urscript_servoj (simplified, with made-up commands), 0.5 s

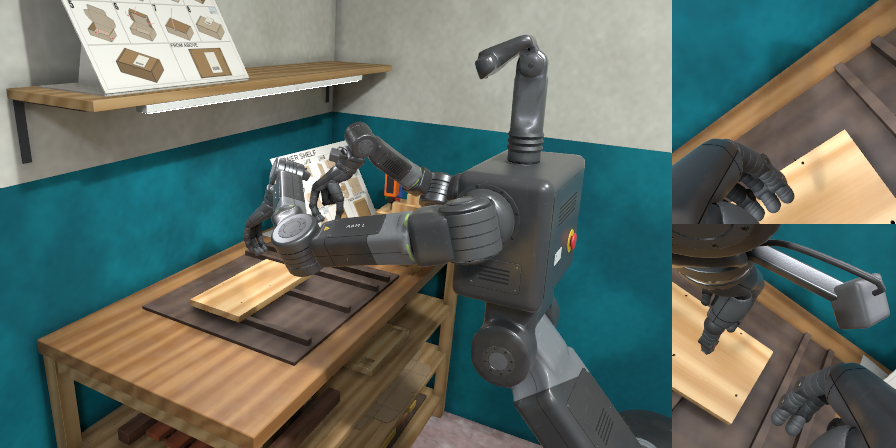R joints 68 22 -48 101 47 -106 53, 509 -81 197, -18 6 -98, 98 5 -17, 38, tips 15 20 124, 23 73 125, 6 73 125, -10 40 66, -22 39 60. L joints 75 11 -64 68 46 -87 54, 607 35 123, -20 -6 -98, -97 -8 21, 38, tips 15 -20 124, 21 -73 125, 4 -73 125, -12 -74 122, -27 -76 109. Torso joints 282. Base. Camera -278 1110 689, 51 -79 -34, -83 -55 3
right: servoj([1.1882, 0.3865, -0.8321, 1.7636, 0.8229, -1.8486, 0.9219])
right: rq_move(154)
right: set_thumb([0.015, 0.020, 0.124])
right: set_index([0.023, 0.073, 0.125])
right: set_middle([0.006, 0.073, 0.125])
right: set_ring([-0.010, 0.040, 0.066])
right: set_little([-0.022, 0.039, 0.060])
left: servoj([1.3156, 0.1943, -1.1087, 1.1907, 0.8007, -1.5174, 0.9449])
left: rq_move(154)
left: set_thumb([0.015, -0.020, 0.124])
left: set_index([0.021, -0.073, 0.125])
left: set_middle([0.004, -0.073, 0.125])
left: set_ring([-0.012, -0.074, 0.122])
left: set_little([-0.027, -0.076, 0.109])
set_torso([0.282])
set_base([0.000, 0.000, 0.0000])

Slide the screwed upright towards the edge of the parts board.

right: servoj([1.1864, 0.3625, -0.7806, 1.7914, 0.7935, -1.9029, 0.9076])
right: set_thumb([0.015, 0.021, 0.123])
right: set_ring([-0.010, 0.041, 0.065])
right: set_little([-0.021, 0.039, 0.060])
left: servoj([1.2591, 0.1563, -0.9472, 1.2308, 0.6665, -1.6116, 0.8858])
left: set_thumb([0.015, -0.021, 0.124])
left: set_middle([0.004, -0.074, 0.125])
left: set_ring([-0.012, -0.073, 0.122])
set_torso([0.255])
set_base([0.000, 0.000, -0.0005])
